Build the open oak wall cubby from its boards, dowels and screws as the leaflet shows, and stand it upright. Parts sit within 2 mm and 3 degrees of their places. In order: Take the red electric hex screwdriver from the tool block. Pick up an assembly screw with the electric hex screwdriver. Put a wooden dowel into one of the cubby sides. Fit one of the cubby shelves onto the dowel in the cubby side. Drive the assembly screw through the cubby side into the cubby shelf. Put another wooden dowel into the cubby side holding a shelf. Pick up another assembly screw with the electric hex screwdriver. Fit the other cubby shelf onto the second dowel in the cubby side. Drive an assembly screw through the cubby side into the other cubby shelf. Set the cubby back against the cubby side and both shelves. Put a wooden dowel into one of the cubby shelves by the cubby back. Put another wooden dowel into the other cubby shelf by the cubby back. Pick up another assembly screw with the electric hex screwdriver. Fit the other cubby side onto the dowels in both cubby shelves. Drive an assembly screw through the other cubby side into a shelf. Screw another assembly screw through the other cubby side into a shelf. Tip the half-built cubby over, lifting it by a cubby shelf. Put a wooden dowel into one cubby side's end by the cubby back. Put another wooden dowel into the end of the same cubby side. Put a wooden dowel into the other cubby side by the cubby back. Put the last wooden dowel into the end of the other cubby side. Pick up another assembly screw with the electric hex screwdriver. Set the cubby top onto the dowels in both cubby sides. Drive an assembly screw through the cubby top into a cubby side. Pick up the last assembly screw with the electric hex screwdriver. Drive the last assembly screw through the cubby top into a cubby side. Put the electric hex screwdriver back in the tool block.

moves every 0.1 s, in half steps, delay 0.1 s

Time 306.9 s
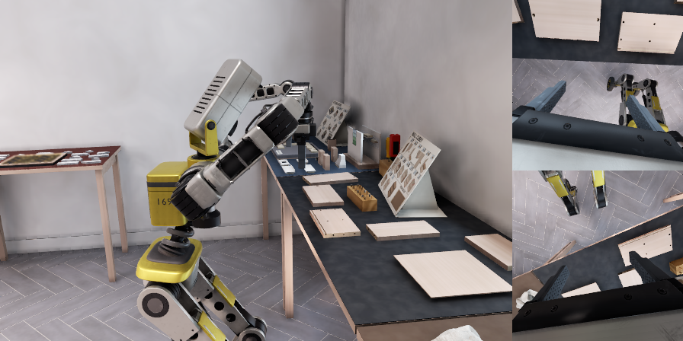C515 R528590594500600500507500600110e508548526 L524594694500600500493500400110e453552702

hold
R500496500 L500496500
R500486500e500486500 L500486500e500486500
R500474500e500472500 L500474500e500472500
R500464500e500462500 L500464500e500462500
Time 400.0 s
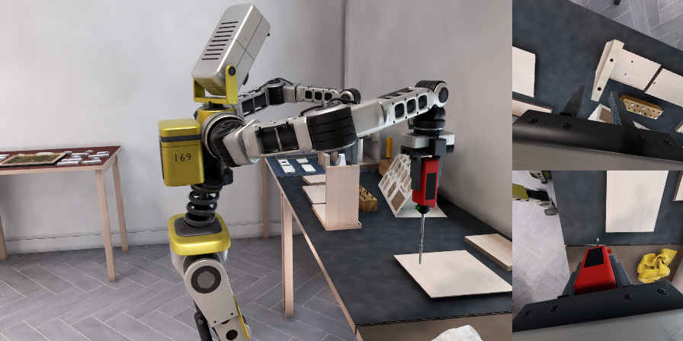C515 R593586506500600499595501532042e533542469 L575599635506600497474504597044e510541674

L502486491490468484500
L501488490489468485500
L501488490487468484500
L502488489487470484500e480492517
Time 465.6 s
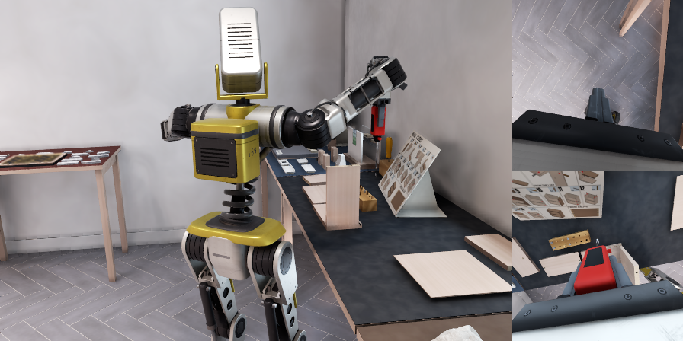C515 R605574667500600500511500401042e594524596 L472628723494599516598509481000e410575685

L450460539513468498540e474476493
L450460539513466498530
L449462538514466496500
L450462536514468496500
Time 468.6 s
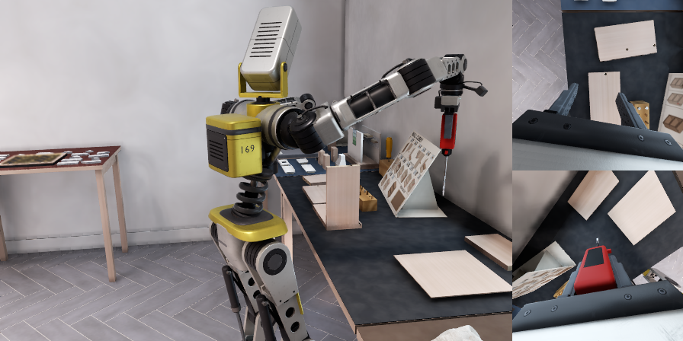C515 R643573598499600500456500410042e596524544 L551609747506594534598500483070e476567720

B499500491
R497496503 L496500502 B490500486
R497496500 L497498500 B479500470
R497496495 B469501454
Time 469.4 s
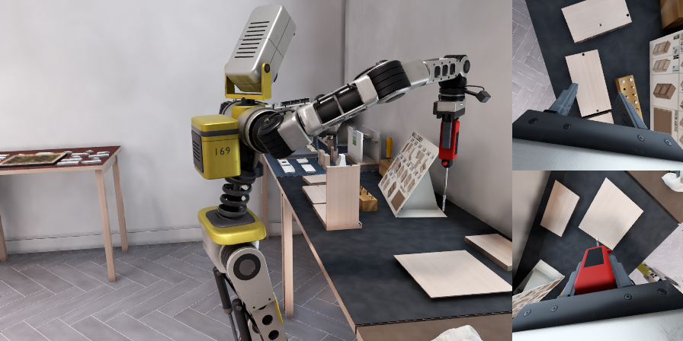C515 R627573561500600500439500421042e570524518 L566609725513594532593500463070e488567715

R505500504 B496500491
R505500507 L500504506500500500500 B502500492
B504500484
B504500473
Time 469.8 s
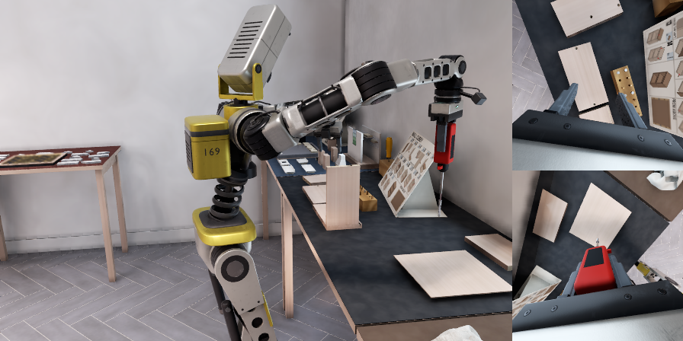C515 R622573553499600500435500424042e563524512 L570609720515594532591500458070e491567713

R498498496 L501498496 B504500464
B504500455
R498498499 L501500498 B505500447
B506500441
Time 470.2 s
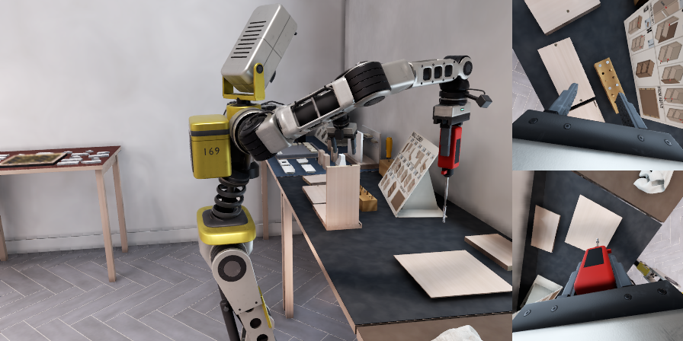C515 R620573538500600500428500431042e556524503 L585609709518594530586500449070e506567711

R500498497 L501498498 B507499435
B507499430
B508499426
L498500499 B508500424
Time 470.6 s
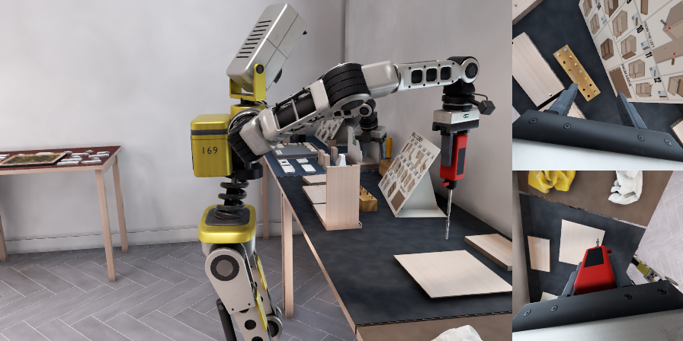C515 R610573510500600500415500447042e541524489 L611609685523594526574500433070e534567702

B508500422
L500500500 B508499421
B509499421
R498498499 B508499423
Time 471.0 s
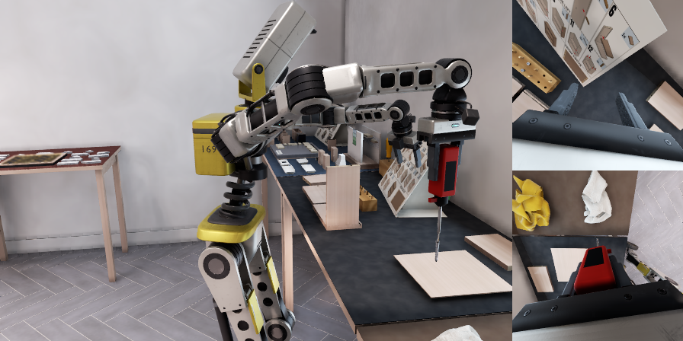C515 R592573480500600500405500469042e520524476 L634609650529594520556500417070e564567685

B508500426
B507500430
B507500435
L499500502 B506499441
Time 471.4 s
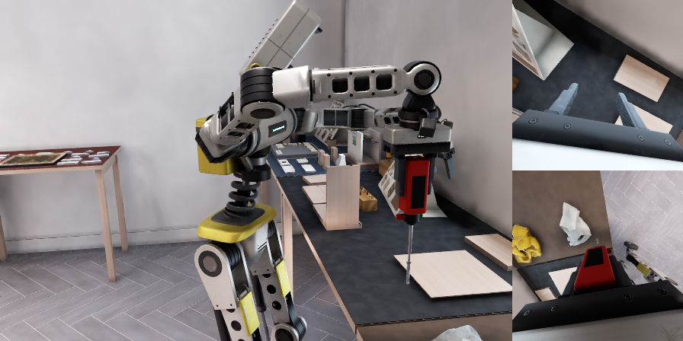C515 R568573456500600500400500491042e497524469 L648609611533594512536500407070e588567662

B506499448
L500500503 B505500456
R502496501 B504500464
R503496503 B503500472
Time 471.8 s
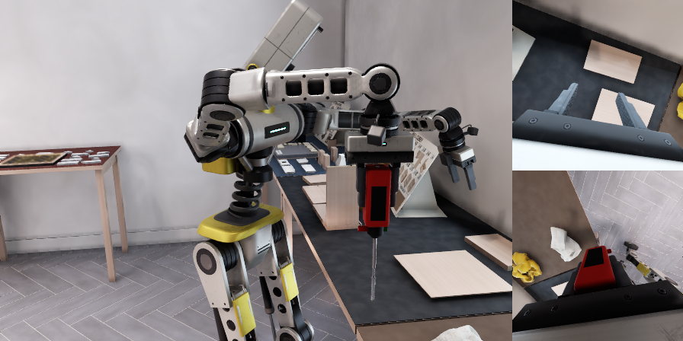C515 R548573443500600501400500508042e480524467 L653609583534594507520500402070e601567643

L499500502 B502500481
R502498501 L500500503 B501500491
L500500506
L500500503
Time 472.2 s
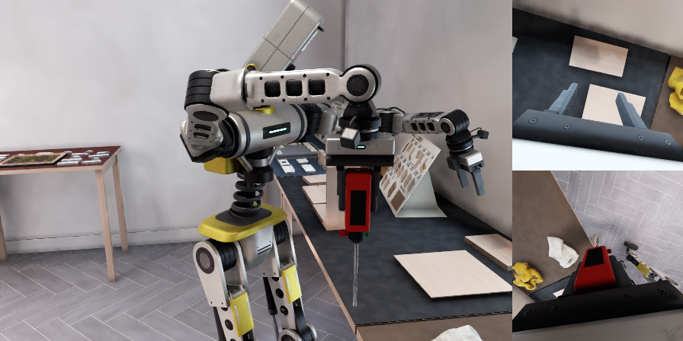C515 R540573439500600501401500514042e474524467 L653609572535594505513500401070e606567635

hold
R500498500
hold
hold
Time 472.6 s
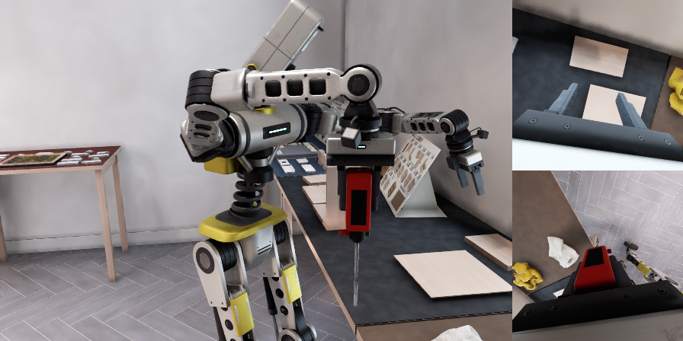C515 R540573439500600500401500514042e474524467 L653609572535594505514500401070e605567635

L509516502
L521536503
L537558506
L549576508
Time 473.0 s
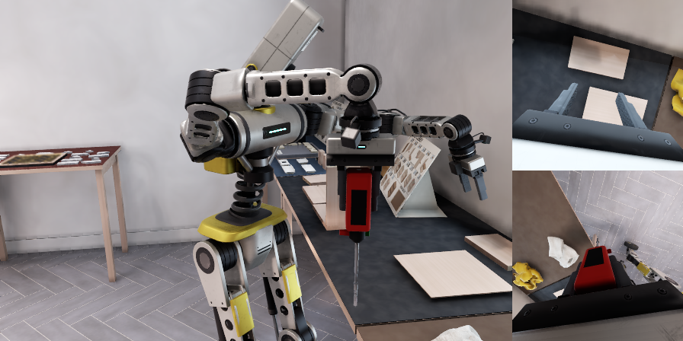C515 R540573439500600500401500514042e474524467 L657614573535594505514500401070e605568635

L553588509
L555590510
L553588509
L552582507
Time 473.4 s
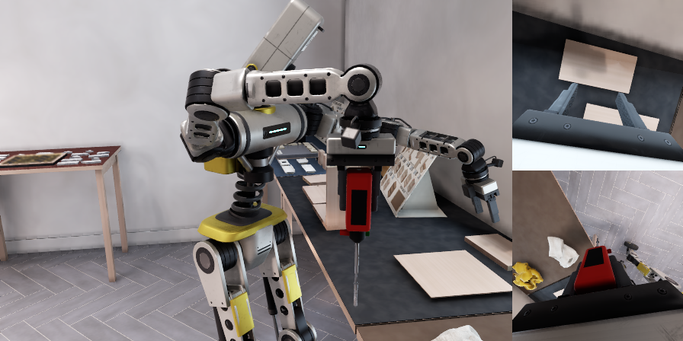C515 R540573439500600500401500514042e474524467 L668634575534594505514500401070e605575630

L540564506
L526542504
L513520500
hold
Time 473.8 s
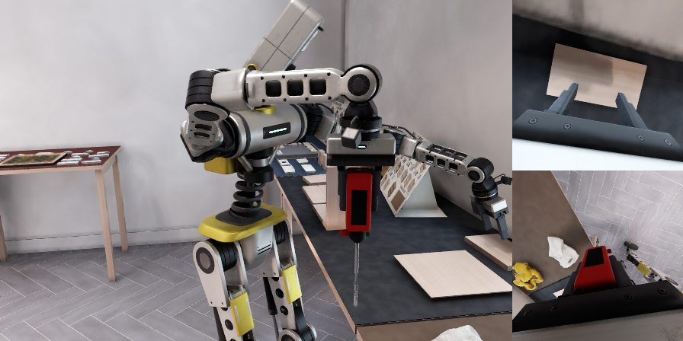C515 R540573439500600500401500514042e474524467 L676646576534594505514500401070e605580622

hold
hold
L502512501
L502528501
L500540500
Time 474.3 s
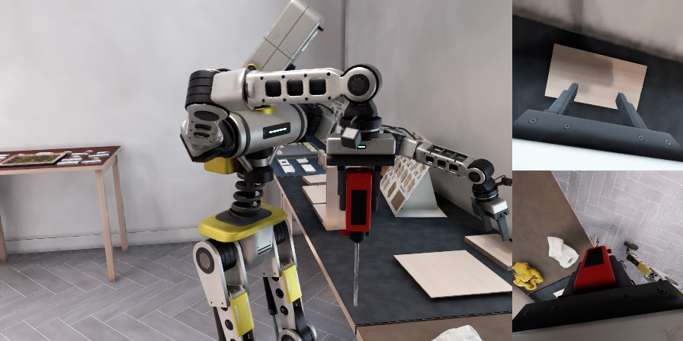C515 R540573439500600500401500514042e474524467 L676647576535594505514500401070e605581621

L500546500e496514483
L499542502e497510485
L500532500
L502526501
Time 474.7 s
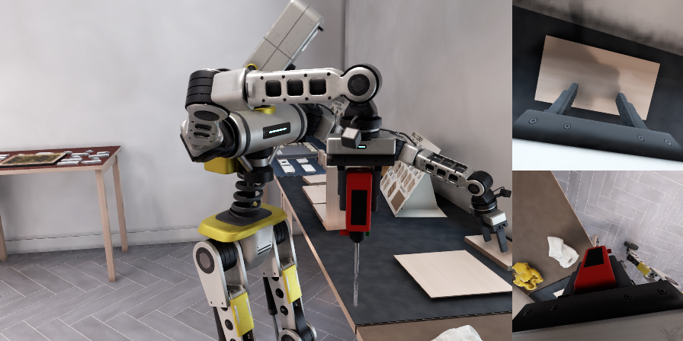C515 R540573439500600500401500514042e474524467 L676657576535594505514500401070e604584617

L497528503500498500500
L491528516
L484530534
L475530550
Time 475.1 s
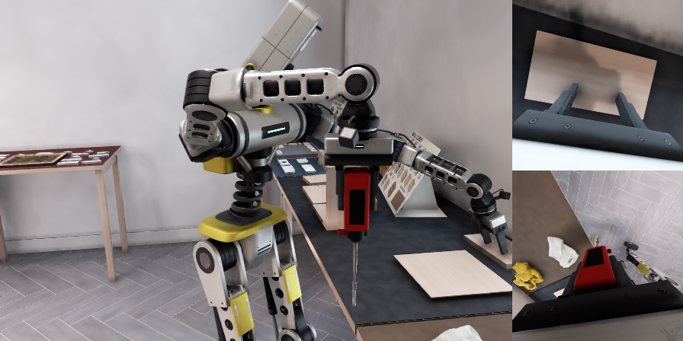C515 R540573439500600500401500514042e474524467 L677657576536593505514500401070e604585617

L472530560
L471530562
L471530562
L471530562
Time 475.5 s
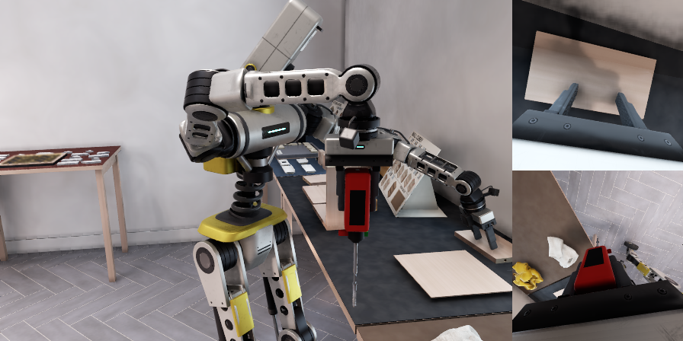C515 R540573439500600501401500514042e474524467 L673657586537593505514500401070e603584630

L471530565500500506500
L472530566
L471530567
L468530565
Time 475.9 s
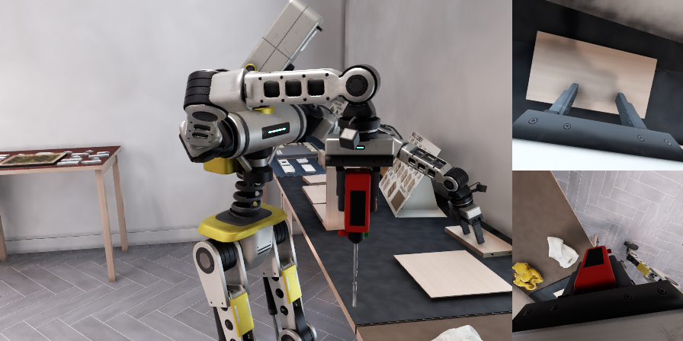C515 R540573439500600501401500514042e474524467 L668657597537593505513500401069e600581642

L464530564
L457530556
L448530545
L438530529
